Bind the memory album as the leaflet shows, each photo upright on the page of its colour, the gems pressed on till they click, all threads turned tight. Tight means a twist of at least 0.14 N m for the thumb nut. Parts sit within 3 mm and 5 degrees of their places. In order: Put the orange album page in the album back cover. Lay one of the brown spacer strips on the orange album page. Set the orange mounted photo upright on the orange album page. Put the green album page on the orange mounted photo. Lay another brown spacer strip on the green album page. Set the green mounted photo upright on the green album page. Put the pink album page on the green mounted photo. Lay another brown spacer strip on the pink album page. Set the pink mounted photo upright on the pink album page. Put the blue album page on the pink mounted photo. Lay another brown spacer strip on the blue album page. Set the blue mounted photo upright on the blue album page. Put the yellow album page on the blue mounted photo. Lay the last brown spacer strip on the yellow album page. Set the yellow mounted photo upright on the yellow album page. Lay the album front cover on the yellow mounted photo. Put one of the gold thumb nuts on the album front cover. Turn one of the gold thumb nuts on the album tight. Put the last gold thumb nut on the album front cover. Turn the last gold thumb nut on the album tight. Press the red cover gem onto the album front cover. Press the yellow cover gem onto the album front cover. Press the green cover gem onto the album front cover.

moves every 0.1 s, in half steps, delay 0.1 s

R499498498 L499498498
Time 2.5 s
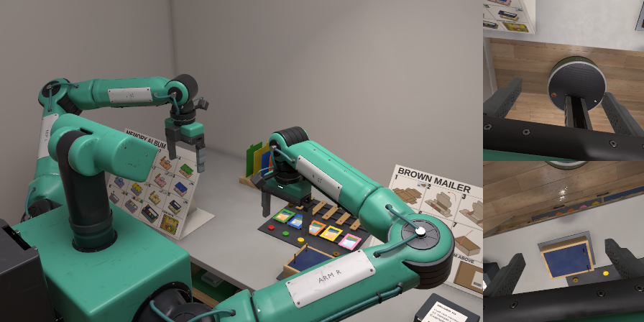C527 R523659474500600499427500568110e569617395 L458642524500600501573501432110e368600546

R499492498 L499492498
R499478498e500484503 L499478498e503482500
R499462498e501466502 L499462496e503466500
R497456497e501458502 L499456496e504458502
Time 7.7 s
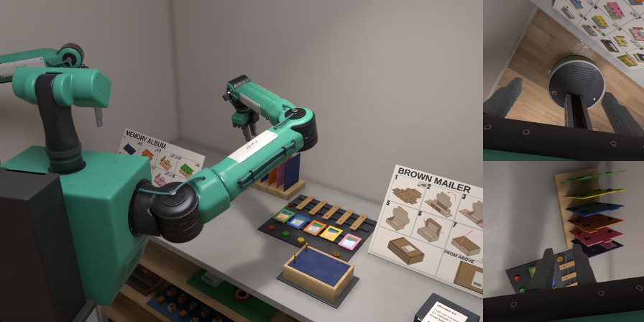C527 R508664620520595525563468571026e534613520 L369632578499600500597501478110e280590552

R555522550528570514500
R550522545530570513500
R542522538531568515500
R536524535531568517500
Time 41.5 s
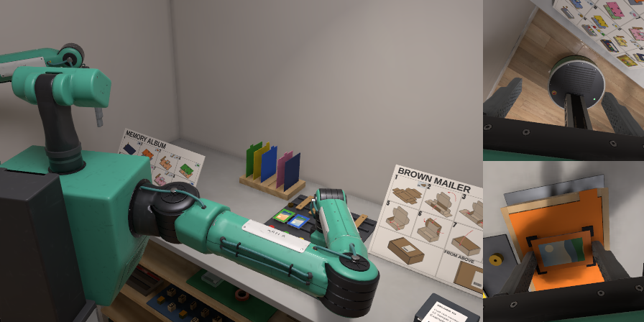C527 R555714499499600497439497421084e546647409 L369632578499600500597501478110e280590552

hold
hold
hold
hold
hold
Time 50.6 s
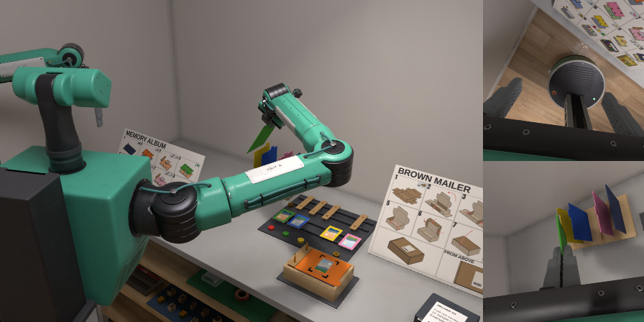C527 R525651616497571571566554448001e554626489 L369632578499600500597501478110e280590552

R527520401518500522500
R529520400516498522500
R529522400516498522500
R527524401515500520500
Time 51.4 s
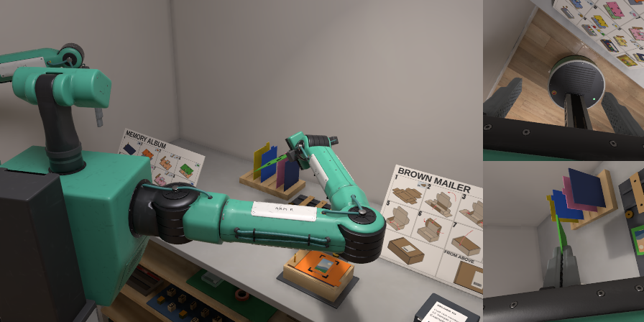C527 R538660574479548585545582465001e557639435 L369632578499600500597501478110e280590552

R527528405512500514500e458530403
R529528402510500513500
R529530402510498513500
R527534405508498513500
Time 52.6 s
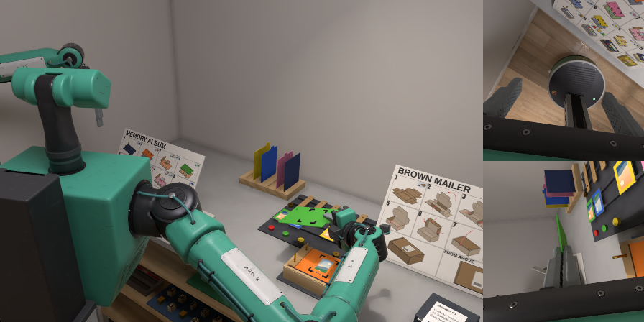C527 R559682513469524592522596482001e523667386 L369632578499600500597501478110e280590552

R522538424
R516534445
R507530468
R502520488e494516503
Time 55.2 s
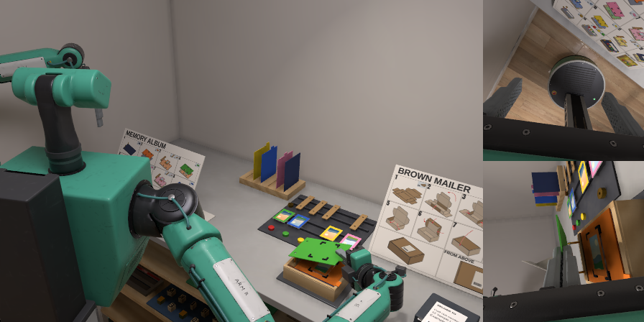C527 R564698496468521592519597484001e514674382 L369632578499600500597501478110e280590552

R498508498
R498504498
hold
hold
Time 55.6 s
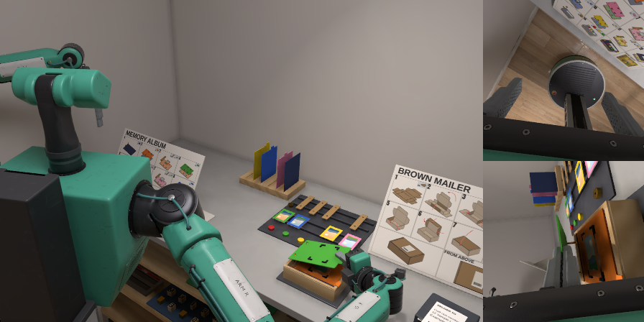C527 R564701496468521592520597484001e514675383 L369632578499600500597501478110e280590552

hold
R498502498
R498508498500500500540
R498512498500500500540
R498516498500500500537
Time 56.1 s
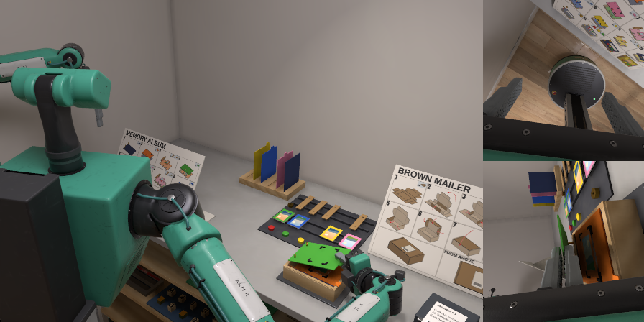C527 R564702496468521592519597484016e514676383 L369632578499600500597501478110e280590552

R498512498
R500506498
R503500495
R509498491
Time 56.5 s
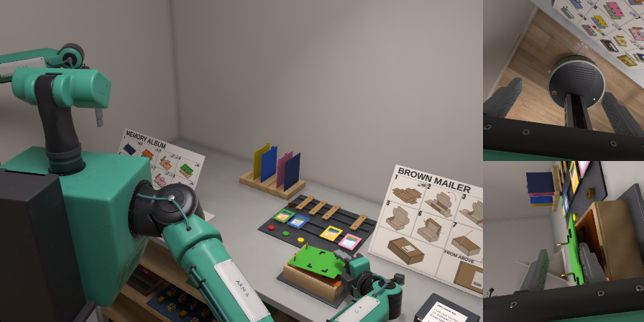C527 R564704496468521592519597484042e514677383 L369632578499600500597501478110e280590552

R519496481
R526494476e505502505
R525494478
R516496485
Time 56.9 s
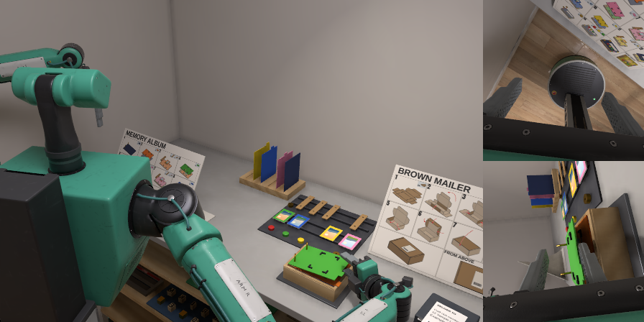C527 R569704492468521592519597484042e515676384 L369632578499600500597501478110e280590552

R507496493
hold
hold
R498498498
R498496498500500498496
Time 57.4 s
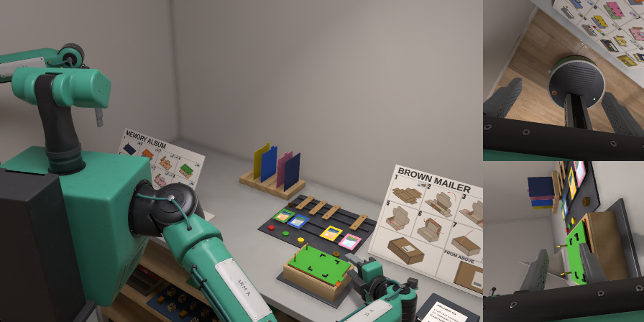C527 R571704491468521592519597484042e516676384 L369632578499600500597501478110e280590552

R498486502498500498500
R498474511495498497500
R495462529489496494500
R492458550482494489500
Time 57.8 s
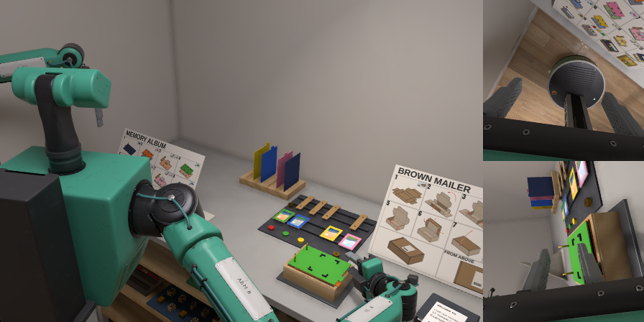C527 R571701492468524592521596482038e517674384 L369632578499600500597501478110e280590552

R493462572473492484500e561434525
R493468586469490481500e573428541
R495472596469490481500e580424556
R495478598469490481500e580430570
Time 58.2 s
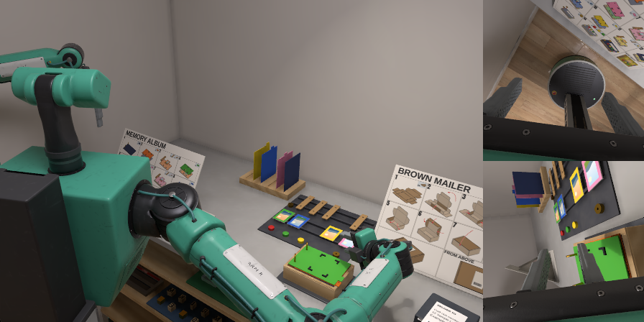C527 R570694506467543584533589467038e529661389 L369632578499600500597501478110e280590552

R500484599469490481500e581434586
R502488599467490481500e577446599
R507494598466490479500
R515498597468490479500
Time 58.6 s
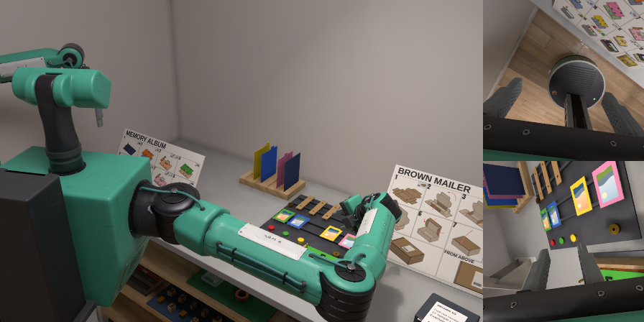C527 R570691527468566568547573451038e545647407 L369632578499600500597501478110e280590552

R521508594469490481500
R526512587469490481500
R533518580468490479500
R540522575468492479500
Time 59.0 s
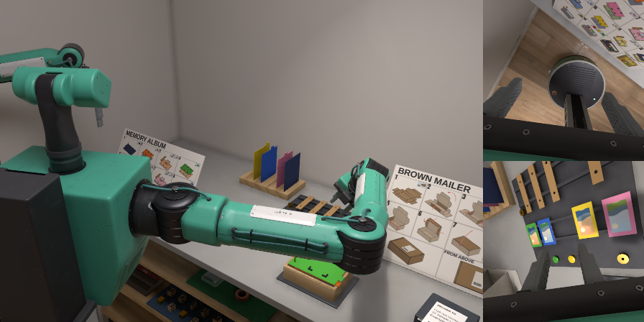C527 R574693548475584547561552441038e557640434 L369632578499600500597501478110e280590552

R547530565466492479500
R553536556466490479500
R564542547468490479500e495492636
R571548537468490479500e485494632
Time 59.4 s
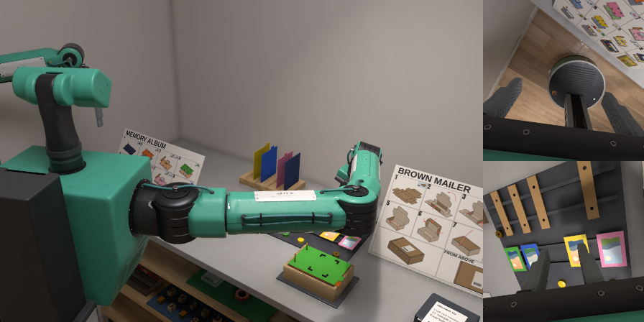C527 R584700563486596524572527436038e560638463 L369632578499600500597501478110e280590552

R567550526471490482500
R557548515477492485500
R537538506486496488500
R520524499493498493500
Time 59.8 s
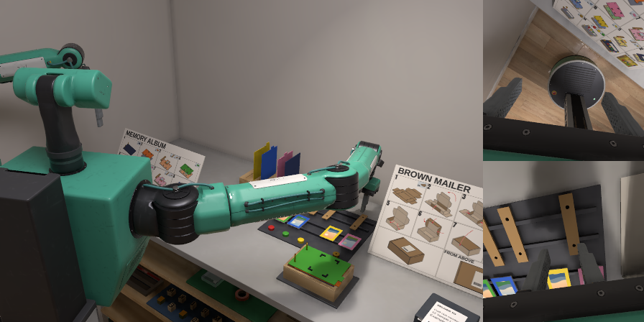C527 R598711570497600503579505438038e556639488 L369632578499600500597501478110e280591551

hold
R501500496
hold
hold
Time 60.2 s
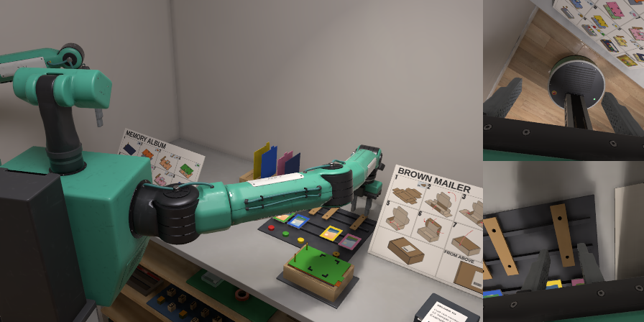C527 R601714570499600500579500439038e554640492 L369632578499600500597501478110e280590551

R500504498500500500496
R500512498
R498526498
R500534498
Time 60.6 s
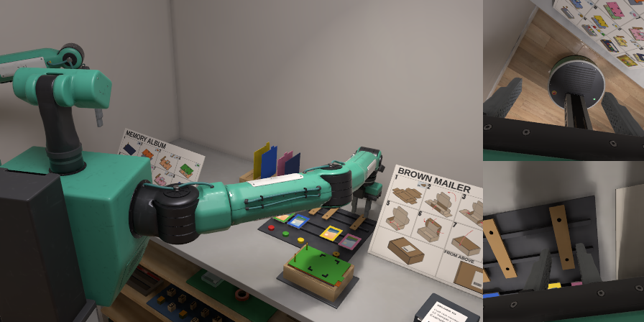C527 R601717570499600500579500439034e554641492 L369632578499600500597501478110e280591551

R500534500
R498526500
R496516499
R497508496
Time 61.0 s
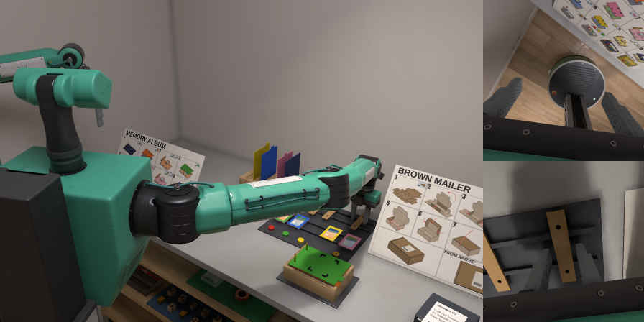C527 R601724571499600500579500439034e553645494 L369632578499600500597501478110e280591552

hold
hold
R498496500502500498478
hold
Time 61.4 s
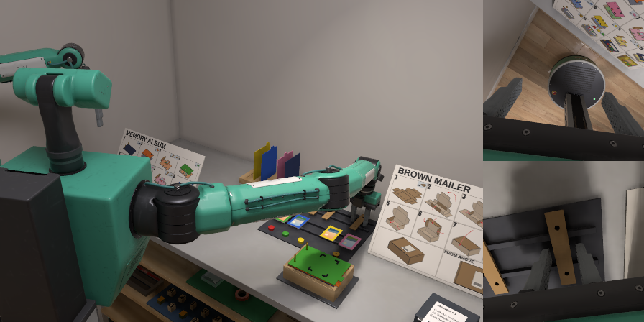C527 R601725570499600500579500439034e553645494 L369632578499600500597501478110e280591551

R498496498500500500500
hold
hold
hold
R495486497
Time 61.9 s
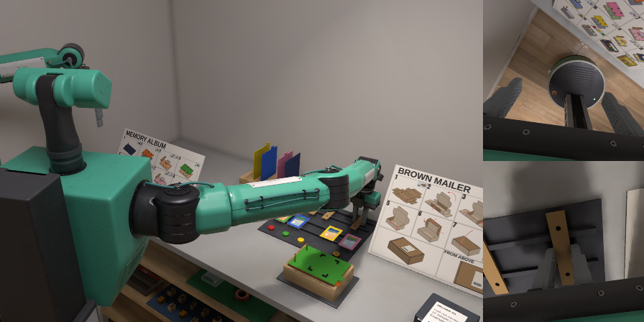C527 R601725571500600500579500439021e553645494 L369632578499600500597501478110e280591551

R493476493
R483460482
R470450466
R453444449
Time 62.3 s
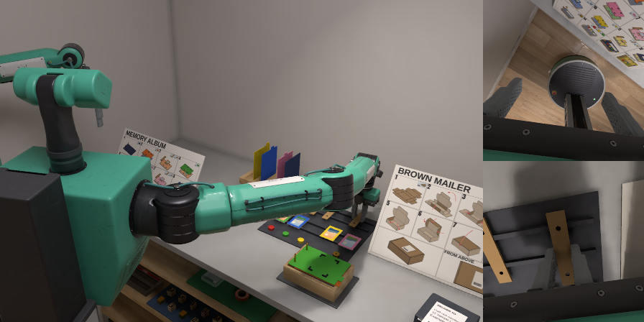C527 R599719568500600500579500439021e555643490 L369632578499600500597501478110e280591551

R441448436
R436456429
R433462426
R431464424
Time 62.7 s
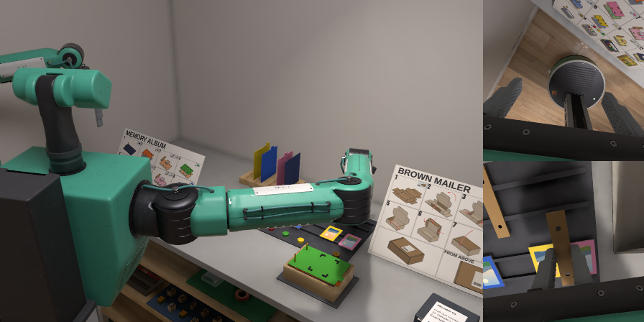C527 R587709555500600501579500439021e559638469 L369632578499600500597501478110e280591551

R429468424498500502500
R429472424
R431474422
R429476422
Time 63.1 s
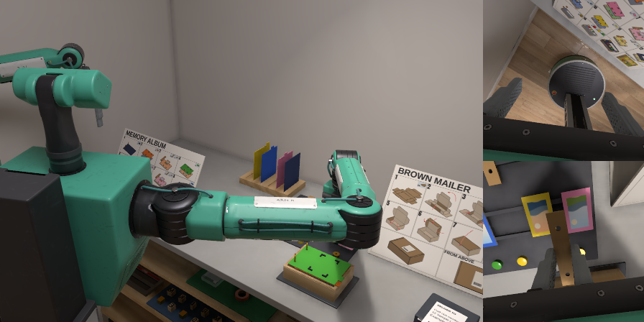C527 R573703539500600500579500439021e559639449 L369632578499600500597501478110e280591552

R429480422
R429484422
R429490422
R429496424e475518433 Le503500504
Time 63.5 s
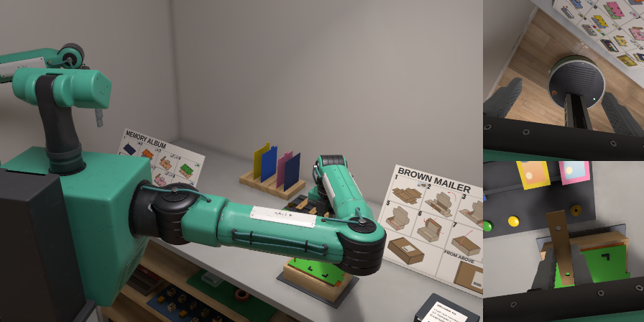C527 R558699522500600500579500439021e556641431 L369632578499600500597501478110e280591552

R434504429e474518437
R447512446498500502500e479514455
R463518461
R481516481498500500500
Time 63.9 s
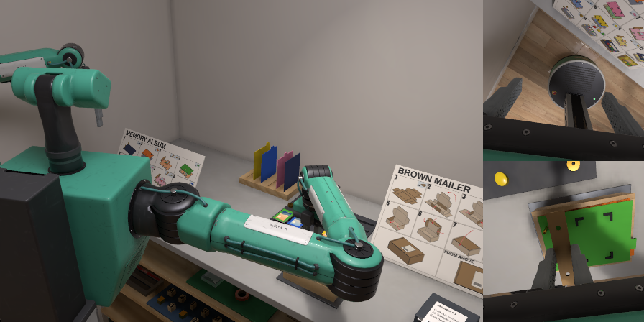C527 R546701509499600500579500439021e551645417 L369632578499600500597501478110e280591552

R493512493
R498504498
hold
hold
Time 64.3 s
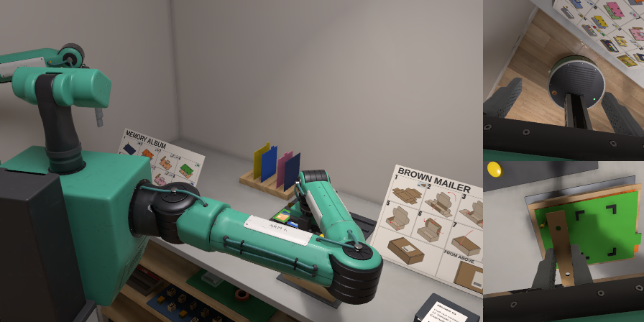C527 R545703507499600499579500439021e550645415 L369632578499600500597501478110e280590552

hold
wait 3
R494498503
R491500506
R485502510
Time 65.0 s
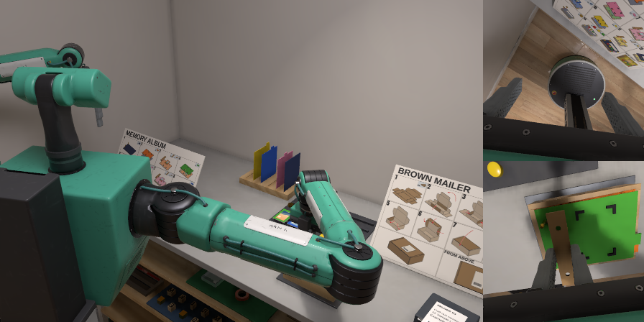C527 R545703508499600499579500439021e550645415 L369632578499600500597501478110e280590552

R482504513
R482504513
R485504510
R491506506
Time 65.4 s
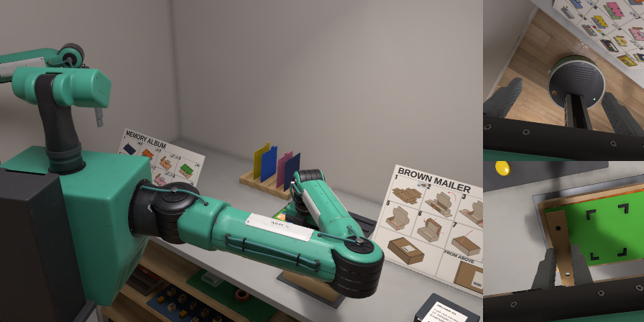C527 R542705510499600499579500439021e551644419 L369632578499600500597501478110e280590552

R496508501
R498508498
R498508498
hold
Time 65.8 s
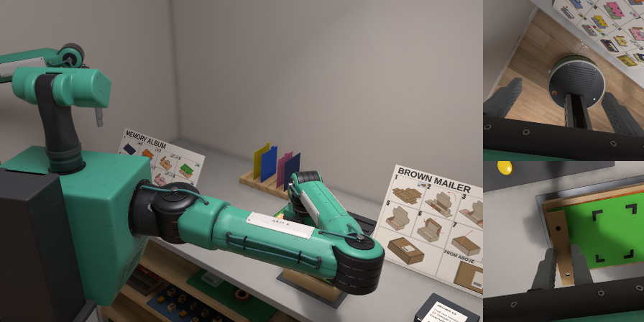C527 R541707511499600499579500439021e552644420 L369632578499600500597501478110e280590552

R498502498
hold
hold
hold
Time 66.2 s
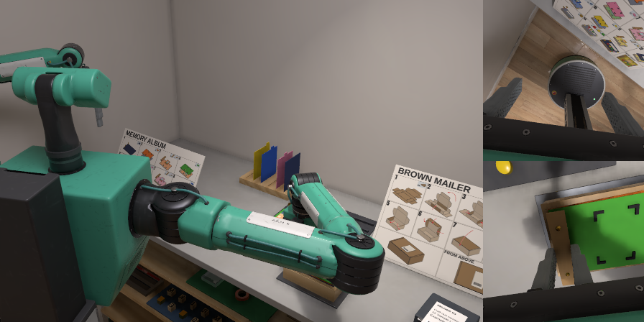C527 R540708511499600499579500439021e552643420 L369632578499600500597501478110e280590552

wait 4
R498498500500500498500
R498500498
R498502498
R500504498
R500504498
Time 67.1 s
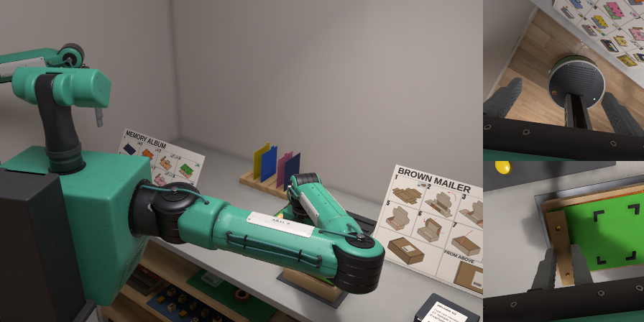C527 R540708511500600499579499439021e552643420 L369632578499600500597501478110e280590552

R498504498
R498504498
hold
hold
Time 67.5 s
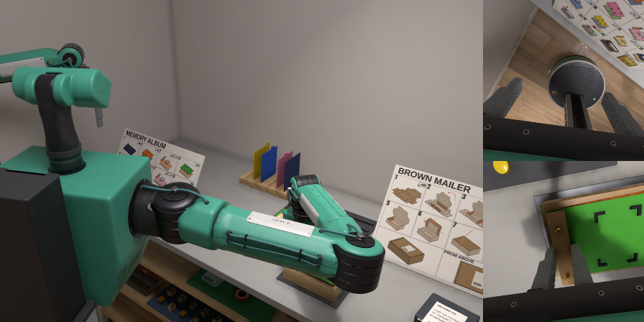C527 R540710511500600499579499439021e552643420 L369632578499600500597501478110e280590552

hold
R498500500
R498504500
R498510498
R498512498
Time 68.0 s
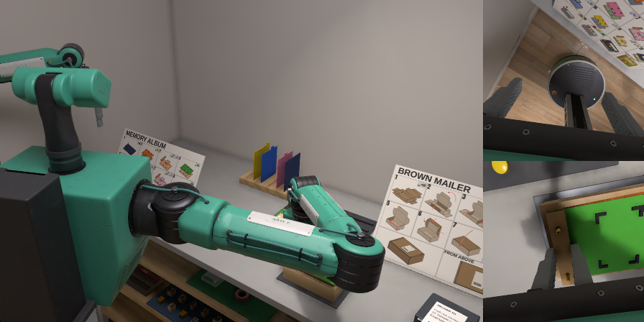C527 R540711511500600499579499439021e552643420 L369632578499600500597501478110e280590552

R498508498
R498506498500500498510
hold
hold
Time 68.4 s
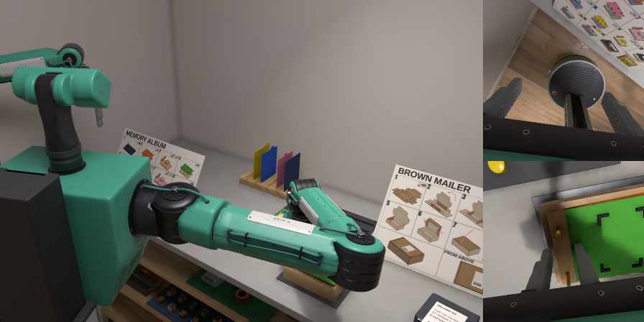C527 R540713511501600499579499439031e552643421 L369632578499600500597501478110e280590552

hold
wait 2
R500488498
R500476500500498500540
R497462509500492500540
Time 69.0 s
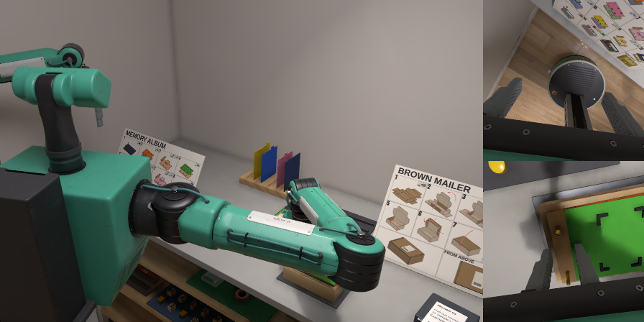C527 R541711511501600499579499439031e552643421 L369632578499600500597501478110e280590552

R496454523500484500540e509504521
R493456548500468500535
R493464570500452500500
R494476588500442500500
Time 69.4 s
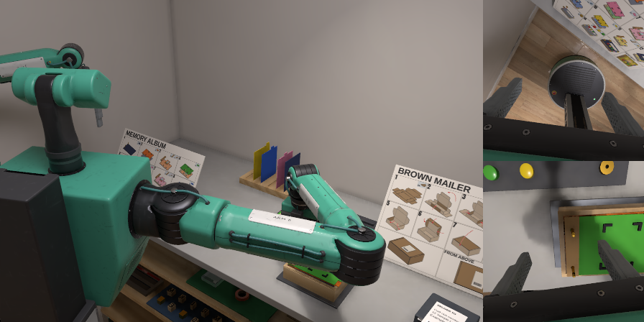C527 R540703519501600499589499454091e554643426 L369632578499600500597501478110e280591552

R495488594500438500500
R495496598500438500500
R495500598502438500500
R493506598502438500500e506480600
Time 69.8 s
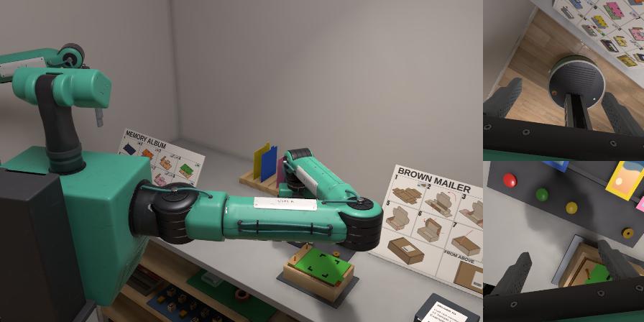C527 R539701539501600499600499499091e559639447 L369632578499600500597501478110e280591552

R493512596502440500500e501480605
R495516596502440500500
R495522594502440500500
R492528592502442500500
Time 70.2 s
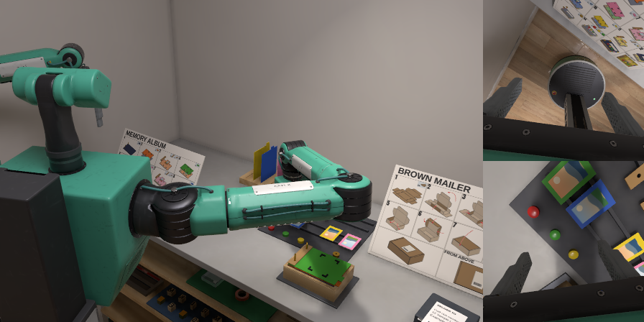C527 R538705560500600499590500543091e559635469 L369632578499600500597501478110e280591552

R492534588502444500500
R492540574502452500500
R493540556502462500500
R495532533502476500500
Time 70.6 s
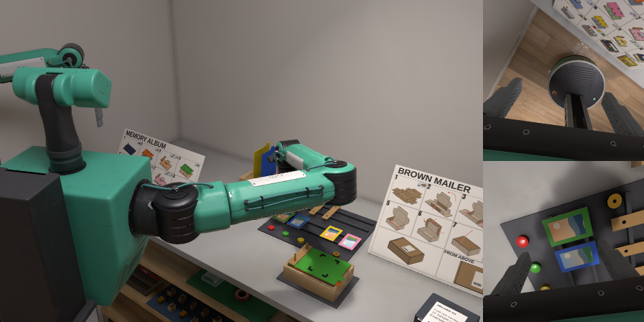C527 R536713578500600500568500574091e555637488 L369632578499600500597501478110e280591552

R498520514502488500500
R498508502
hold
hold
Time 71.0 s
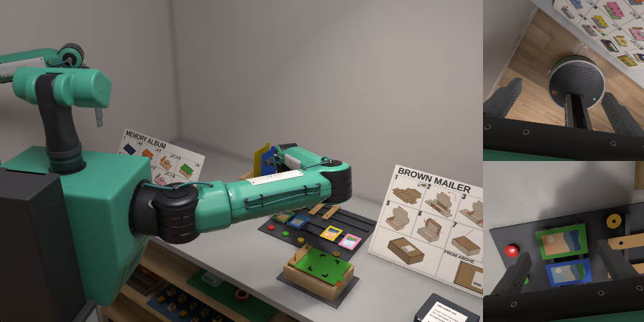C527 R536717582500600500561500579091e554639493 L369632578499600500597501478110e280591552

R500498498
R500500498500500500496
R500508498
R497518496
R497528496
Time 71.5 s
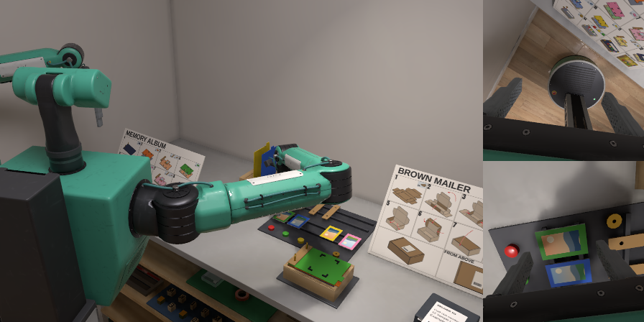C527 R536718582500600501561500579087e554639493 L369632578499600500597501478110e280591552

R498530498e496506513
R498524498
R498514498500500498500
hold
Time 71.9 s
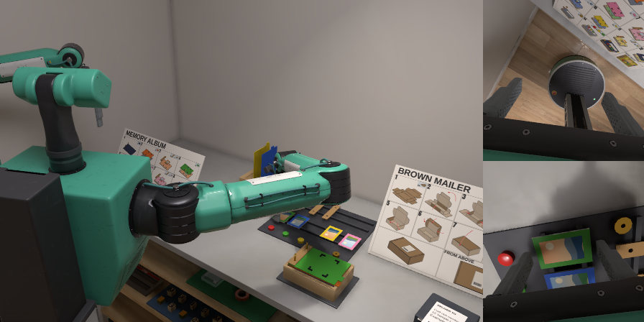C527 R535724581500600500561500579087e553640494 L369632578499600500597501478110e280590552

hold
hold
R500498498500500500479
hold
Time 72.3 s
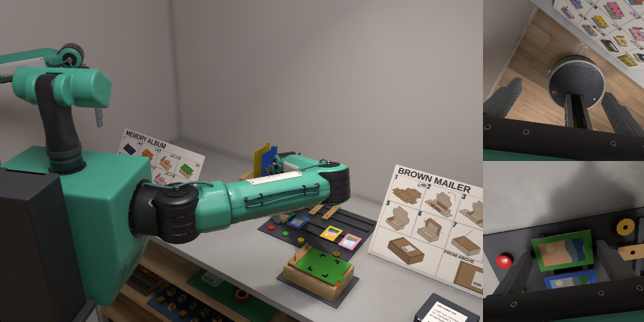C527 R535725581500600500561500579087e553641494 L369632578499600500597501478110e280590552

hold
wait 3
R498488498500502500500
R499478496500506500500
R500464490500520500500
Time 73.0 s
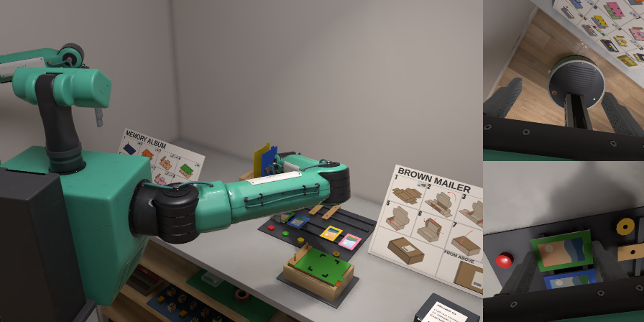C527 R535724581500600500561500579075e553640494 L369632578499600500597501478110e280590552

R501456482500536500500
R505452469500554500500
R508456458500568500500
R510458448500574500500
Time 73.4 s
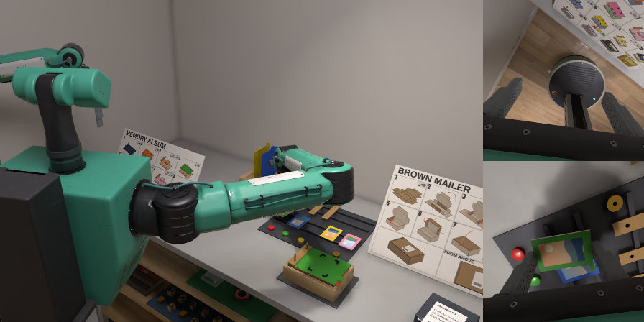C527 R536716578500600500579500561076e555638489 L369632578499600500597501478110e280590552

R512460437498574502500e513488441
R515460427498576502500e513488429
R518464420498576500500
R520466412500576500500
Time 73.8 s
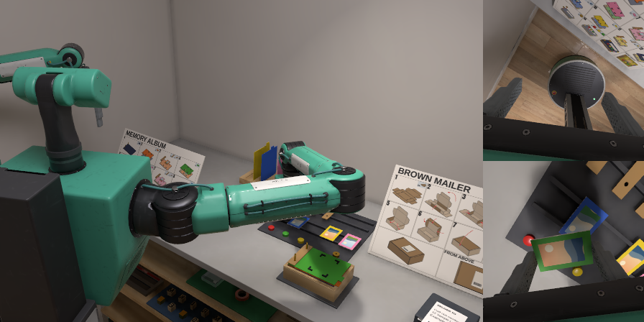C527 R539708565500600500600500510075e558636475 L369632578499600500597501478110e280590552

R521468405500576500500
R521472402498576500500
R523476401498576500500
R522482399498576500500
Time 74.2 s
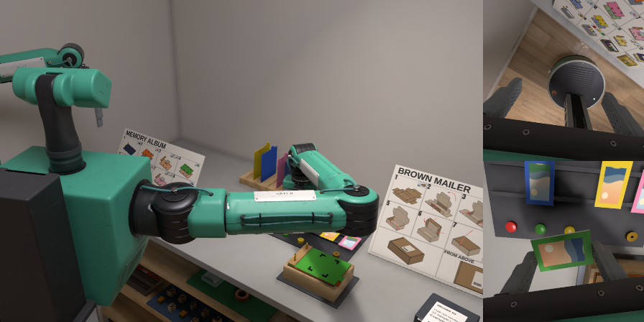C527 R544701546500600500589500455075e560637454 L369632578499600500597501478110e280591552

R523486401498576500500
R521492405498576500500
R520496410500576500500e472522415
R517500418500576500500e472526423
